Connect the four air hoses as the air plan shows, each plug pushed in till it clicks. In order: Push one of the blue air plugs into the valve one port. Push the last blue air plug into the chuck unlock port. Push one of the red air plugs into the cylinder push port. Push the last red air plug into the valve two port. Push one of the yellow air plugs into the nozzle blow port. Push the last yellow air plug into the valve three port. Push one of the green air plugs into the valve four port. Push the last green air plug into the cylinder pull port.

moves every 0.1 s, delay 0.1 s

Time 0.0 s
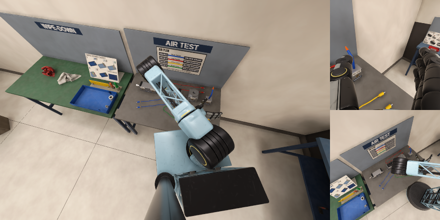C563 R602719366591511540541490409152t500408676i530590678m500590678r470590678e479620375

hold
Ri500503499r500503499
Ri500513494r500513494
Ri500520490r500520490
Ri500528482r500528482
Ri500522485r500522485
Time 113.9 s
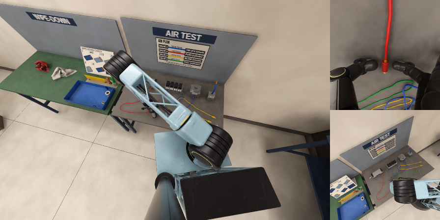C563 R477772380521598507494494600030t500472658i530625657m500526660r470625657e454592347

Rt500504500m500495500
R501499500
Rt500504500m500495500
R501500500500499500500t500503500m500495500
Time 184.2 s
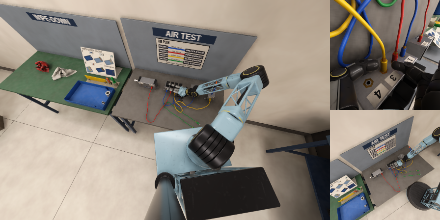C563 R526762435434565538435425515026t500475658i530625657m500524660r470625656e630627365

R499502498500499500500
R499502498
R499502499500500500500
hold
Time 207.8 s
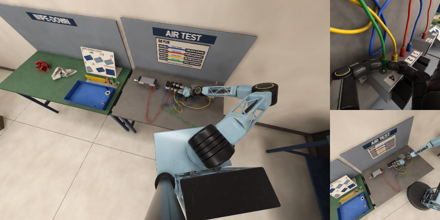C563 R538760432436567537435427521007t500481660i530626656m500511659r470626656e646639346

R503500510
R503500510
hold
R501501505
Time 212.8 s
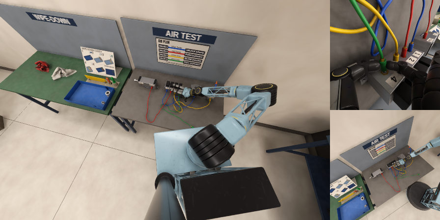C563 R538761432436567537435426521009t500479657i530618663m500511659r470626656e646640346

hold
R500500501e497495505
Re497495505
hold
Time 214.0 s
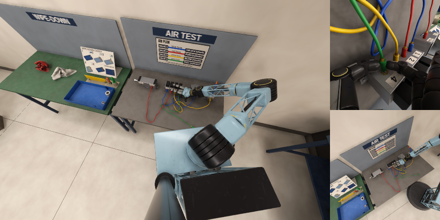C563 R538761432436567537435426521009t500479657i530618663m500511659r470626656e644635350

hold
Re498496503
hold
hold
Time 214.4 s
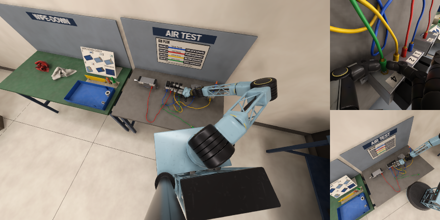C563 R538761432436567537435426520009t500479657i530618663m500511659r470626656e643634351

Re498496503
hold
hold
Re497495504
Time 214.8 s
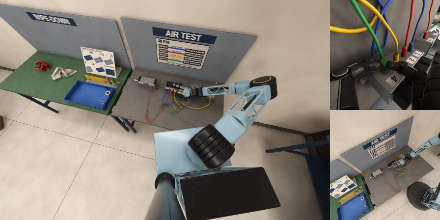C563 R538761432436567537435426520009t500479657i530618663m500511659r470626656e642632352

hold
hold
Re496495505
hold
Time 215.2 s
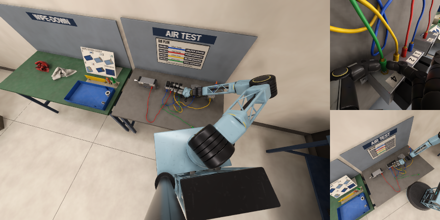C563 R538761432436567537435426520009t500479657i530618663m500511660r470626656e641631353

Re494493507
hold
Re494491508
hold
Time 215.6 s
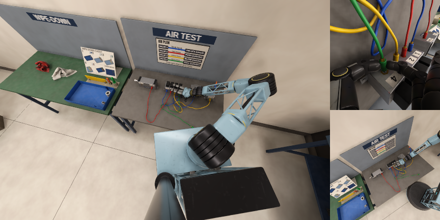C563 R538762432436567537436426521009t500479657i530618663m500511660r470626656e640630355

Re494491508
hold
hold
hold
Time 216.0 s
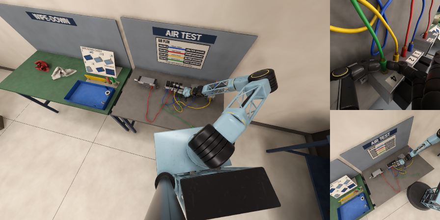C563 R538761432436567537436426521009t500479657i530618663m500511660r470626656e638626358

hold
hold
R502500502499499500500
R503500504499497500500
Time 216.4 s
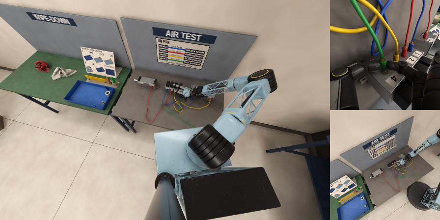C563 R538761432436567537436426521009t500479657i530618663m500511660r470626656e638626357

R502500506500498500500
R502500505501500499500
R502500504500501500500
R503499504497499501500
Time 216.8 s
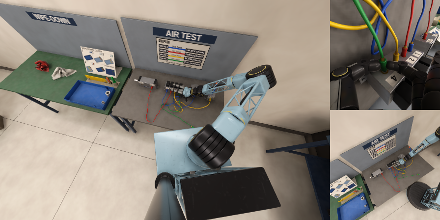C563 R538761432435567536435427519009t500479657i530618663m500511660r470626656e635623361

R503499505495497502500
R504498506494495501500
R505499505496495501500
R505499505498495500500
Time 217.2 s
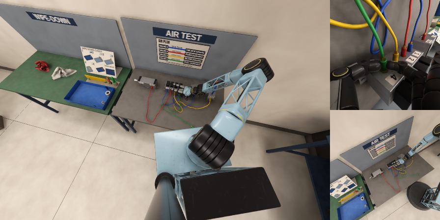C563 R538761433432567529435426520008t500480657i530618663m500511660r470626656e623613371

R504500504500498499500
R504501504502500498500
R504501505503502499500
R503501505502503500500
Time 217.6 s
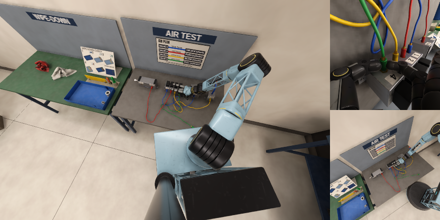C563 R538761433432568528434427518008t500480657i530618663m500511660r470626656e622613371

hold
R503501505500502500500
hold
hold
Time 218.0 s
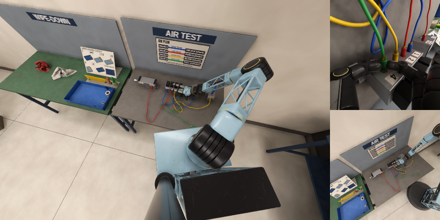C563 R538761433433567532435426519008t500480657i530618663m500512660r470626656e627616368

hold
R500503505502504499500
R490500508506507497500
R499502504506509499500
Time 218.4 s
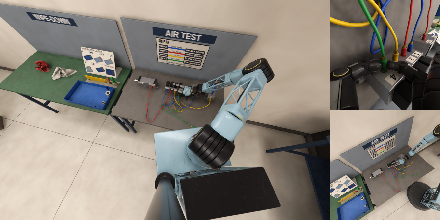C563 R538761433434567534435427519008t500480657i530618663m500511660r470626656e631619365

R504502504504507500500
R504502504500504501500i500505495
R502501505497500501500
R504500505496497502500
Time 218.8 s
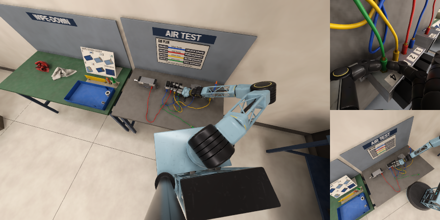C563 R538761434439567543436427522008t500481656i530619662m500512660r470626656e644636350

R504500506495495502500
R504500506496495502500
R504500505497495501500
R504501503500497499500
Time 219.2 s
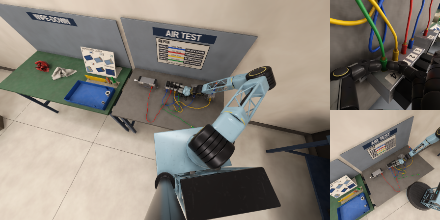C563 R538761435435567536436426522008t500481656i530618663m500512660r470626656e634623362

R504502504502500498500
R503501504502503499500
R503502505501504500500
hold
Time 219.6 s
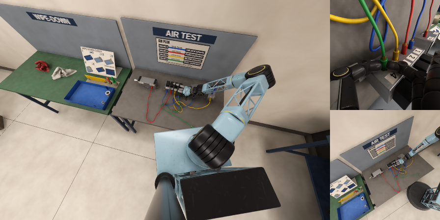C563 R538761435435567537435426520008t500481656i530618663m500512660r470626656e634624361

hold
hold
R501501501
R502501501
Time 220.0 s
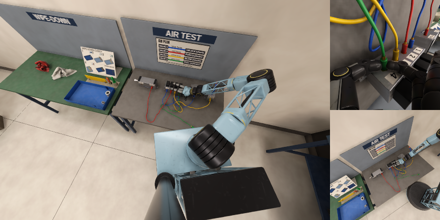C563 R538761435436567538436426521007t500481656i530618663m500512660r470626656e638627358

R502501500500500500500
R502501499e505507494
Re505507494
R501502499e502502498
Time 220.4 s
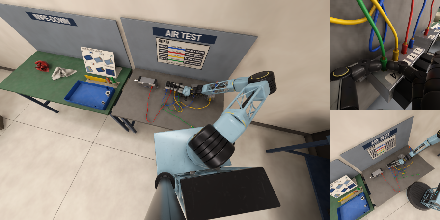C563 R538761435436567539436426521008t500481656i530618663m500512660r470626656e639629356

R501502499e500501500
hold
hold
hold
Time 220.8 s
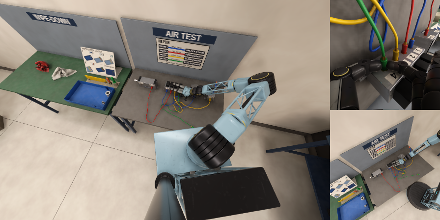C563 R538761435436567539436426521007t500481656i530618663m500512660r470626656e639629356

R501501498
hold
R501502497
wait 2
Rt500506497i500503498m500487493
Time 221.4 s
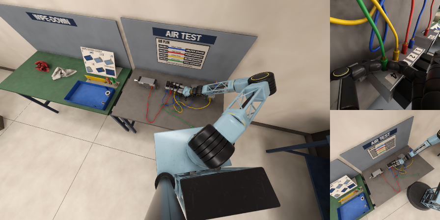C563 R538761434436567538436426521007t500481656i530618663m500512660r470626656e639629356

Rt500499500i500501500m500499500
R500501497m500499500
R500501497499501500500t500499500i500499501m500499500e505507494
Rt500499500m500499499e504508495
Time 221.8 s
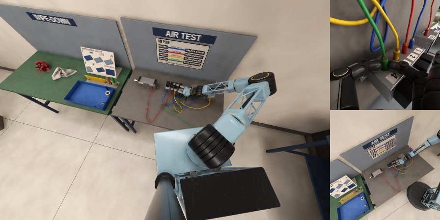C563 R538761434436567538435427521011t500480657i530619662m500514661r470626656e639629356

R500500497t500498500m500500499
R503494493500500501500t500495500m500503498
R507487486499501501500t500492501i500503497m500510498
R512480476496503502500t500491501i500505496m500512498
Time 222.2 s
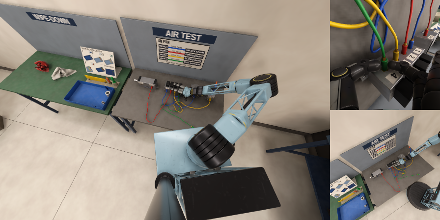C563 R539760432436567538436426522015t500478656i530618663m500516660r470626656e641630353

R514478469492505503500t500494501i500505495m500508500r500499501
R514482466488507505500t500498501i500505496
R513487467485509506500i500505496
R511492469484510507500
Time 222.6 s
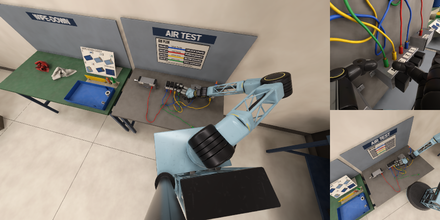C563 R545752420436568536442427536031t500471657i530620661m500526660r470625657e647620346

R509495471483510506500
R508498472483511506500i500502498
R508498473483511506500
R509499471484512506500
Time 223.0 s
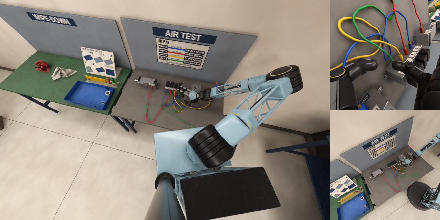C563 R549750408436570530456434560031t500472658i530624657m500526660r470625657e647609345

R509498471484512505500
R509499470484512505500
R509499471485512505500
R509500470486513505500
